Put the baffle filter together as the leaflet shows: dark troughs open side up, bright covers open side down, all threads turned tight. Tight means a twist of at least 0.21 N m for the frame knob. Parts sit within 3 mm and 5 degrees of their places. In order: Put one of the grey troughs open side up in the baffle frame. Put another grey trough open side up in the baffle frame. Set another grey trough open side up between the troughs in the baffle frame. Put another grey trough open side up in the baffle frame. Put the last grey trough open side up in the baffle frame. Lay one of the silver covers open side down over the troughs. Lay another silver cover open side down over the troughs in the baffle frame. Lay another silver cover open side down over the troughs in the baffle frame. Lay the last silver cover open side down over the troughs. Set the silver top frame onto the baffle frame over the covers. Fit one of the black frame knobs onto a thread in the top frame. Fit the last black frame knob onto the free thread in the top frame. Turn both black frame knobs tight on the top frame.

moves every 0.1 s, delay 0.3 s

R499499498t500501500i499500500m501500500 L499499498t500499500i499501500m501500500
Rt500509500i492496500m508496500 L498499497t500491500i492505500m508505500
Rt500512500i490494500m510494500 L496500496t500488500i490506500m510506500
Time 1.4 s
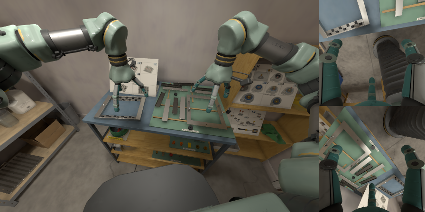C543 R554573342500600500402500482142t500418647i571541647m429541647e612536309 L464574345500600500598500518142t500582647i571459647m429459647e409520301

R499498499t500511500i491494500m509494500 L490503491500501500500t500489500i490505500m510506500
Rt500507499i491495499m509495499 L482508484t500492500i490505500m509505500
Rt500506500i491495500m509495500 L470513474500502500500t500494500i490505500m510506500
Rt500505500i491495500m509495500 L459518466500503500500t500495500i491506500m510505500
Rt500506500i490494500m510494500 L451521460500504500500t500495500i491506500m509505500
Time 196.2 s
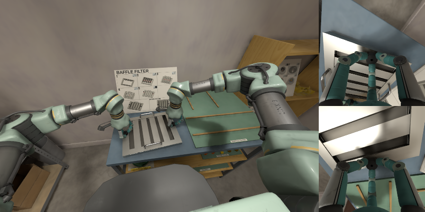C543 R520631351500600500554500584022t500481646i517510647m484510646e582545329 L451631335500600500410500543022t500519647i516490646m483491646e392569296

R500498499501572500500 L500498498501571500500
R500498499501572500500 L500498498501572500500
R500498499500572501500 L500498499501572500500
R500498499500572501500 L500498499500572501500
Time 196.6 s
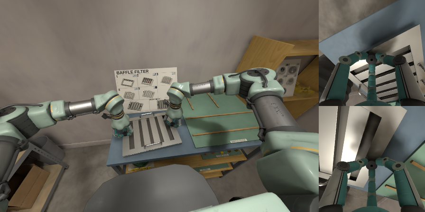C543 R520632351501600500600499499022t500481646i516509646m484509646e583549329 L451632335500600500487500599022t500518647i516490646m484491646e392562297

R501498499500572500500 L500498499500572501500
R501498499500572500500 L500498499500572500500
R501498499500572500500 L500498499500571500500
R501498499501572500500 L500498499500571500500
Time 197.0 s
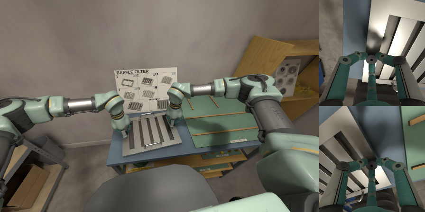C543 R520632351500600500562500422022t500481646i516510646m484509646e585554328 L451632335500600500569500572022t500518647i516490646m484491646e393556298

R501498499500572500500 L500498499501572500500
R501499499500572500500 L500498499500572500500
R501499499500572500500 L500498499500572500500
R501498499500572500500 L501498499500572500500
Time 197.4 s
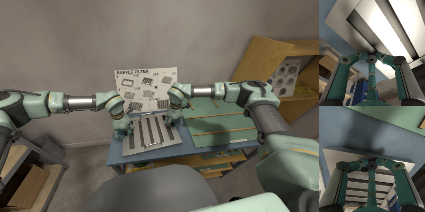C543 R520632351500600500478500402022t500481646i516510647m484509646e586560328 L451632335500600500600500492022t500518647i516490646m484491646e394550299

R501498499500572500500 L501498499501572500500
R501499499500572500500 L501498499501572500500
R501499499500572500500 L501498499500572500500
R501499498500559500500 L501498499500558500500t500490495i489509494m513505494
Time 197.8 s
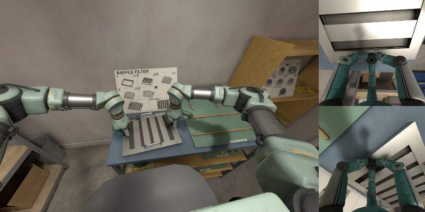C543 R520632351500600500410500456022t500481646i516510647m484509646e586566327 L451632335500600500556500417022t500518647i516490646m484491646e396545300

R501498498500535500500 L501498499500535500500
R501498498500514500500
hold
hold
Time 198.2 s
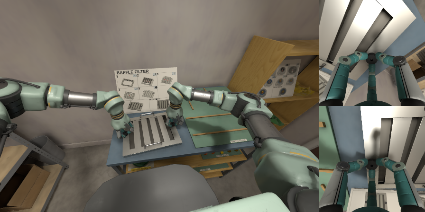C543 R520632352500600500408500539022t500481646i516510647m484509646e586573325 L451632335500600500474500403022t500518647i516490646m484491646e398541300

hold
R501498498500492500500t500505498i494496497m505496497 L501498499500492500500t500495498i494504497m507503497
R501498498500481500500t500501500i499500500m501500500 L501498499500482500500t500499500i499500500m501500500
R501498498500462500500t500498500i501500500m499501500 L501498499500462500500t500501500i501499500m499499500
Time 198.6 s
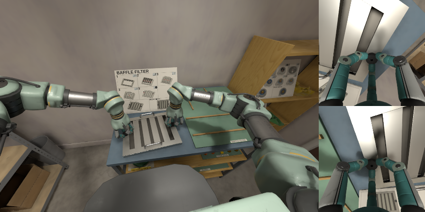C543 R520632351500600500414500551022t500481646i516510647m484509646e586574325 L451632335500600500463500407022t500519647i516490646m484491646e398540300

R501499499500445500500t500497500i503500500m498501500 L501498498500445500500t500502500i502498500m498499500
R500499499500434500500t500496500i504500500m498502500 L501499498500434500500t500503499i503498499m497498499
R500499499500431500500m498502500e497479505 L500499499500431500500t500504499i504498500m496498499
R500498499500430500500t500499500i502501500 L499499499500430500500
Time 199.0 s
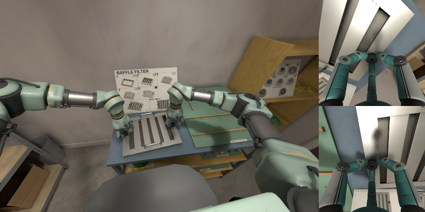C543 R521632351500600500408500538024t500481646i517512647m483510647e586572326 L451632335500600500475500403024t500520647i517490647m483490647e398541300

R500498499500430499500 L499499499500430500500m498499500
R500498499500430500500t500499500i501501500m499500500 L499498499500430500500
R499499499500430500500m499500500 L500499498500430500500e495518498
R500499499500430500500 L500499498500430500500
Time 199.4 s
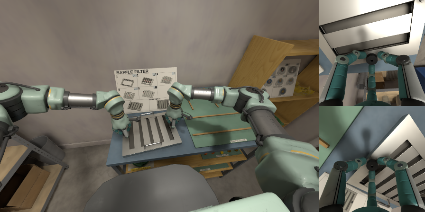C543 R520632352500600500413500451031t500477646i520512647m480512647e586565327 L451632335500600500561500421033t500525646i521488646m479488646e396545300

R500499499500430500500 L500500498500430500500
R500498498500430500500 L500499499500430500500
R499498498500430500500m499500500 L500499499500430500500
R499498499500430500500 L500499499500430500500
